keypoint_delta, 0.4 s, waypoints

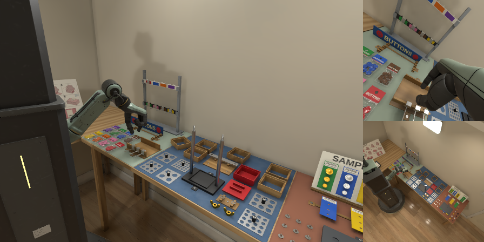R -218 427 950, -1 100 0, 70 0 72, 9, tips 19 36 149, 21 76 151, 8 52 89, -13 48 79. Base. Camera 552, 2 36 93, 100 -4 0

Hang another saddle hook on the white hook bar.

R497509493498500497505500503t500499500i500501500m500500500r500500500 B500500500
